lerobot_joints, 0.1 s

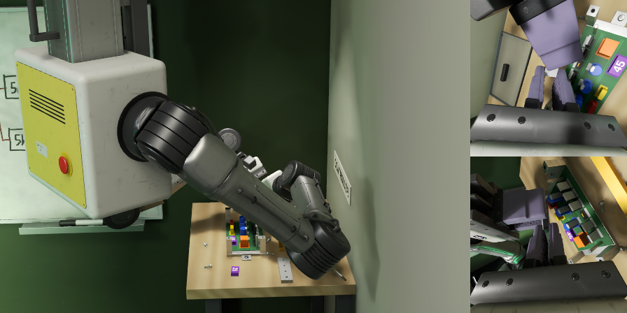R joints 43 19 -63 90 79 -53 -143, 486 70 113, -2 79 -61, 18 -59 -78, 7. L joints 18 9 -13 101 45 -92 85, 512 106 103, 18 -59 -79, -82 35 -45, 17. Torso joints 457. Base. Camera -624 -1296 884, 56 75 -34, 80 -61 -2
{"right_j1.pos": 42.8, "right_j2.pos": 19.2, "right_j3.pos": -63.0, "right_j4.pos": 90.3, "right_j5.pos": 79.0, "right_j6.pos": -53.0, "right_j7.pos": -143.0, "right_grip.pos": 7, "left_j1.pos": 18.3, "left_j2.pos": 9.2, "left_j3.pos": -13.3, "left_j4.pos": 100.8, "left_j5.pos": 45.3, "left_j6.pos": -92.4, "left_j7.pos": 84.8, "left_grip.pos": 18, "t1.pos": 456.6, "forward.pos": 0.0, "left.pos": 0.0, "turn_left.pos": 0.0}

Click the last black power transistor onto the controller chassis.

{"right_j1.pos": 42.8, "right_j2.pos": 19.2, "right_j3.pos": -63.0, "right_j4.pos": 90.3, "right_j5.pos": 79.0, "right_j6.pos": -53.0, "right_j7.pos": -143.0, "right_grip.pos": 0, "left_j1.pos": 18.3, "left_j2.pos": 9.2, "left_j3.pos": -13.3, "left_j4.pos": 100.8, "left_j5.pos": 45.3, "left_j6.pos": -92.4, "left_j7.pos": 84.8, "left_grip.pos": 30, "t1.pos": 456.6, "forward.pos": -0.1, "left.pos": 0.0, "turn_left.pos": 0.0}
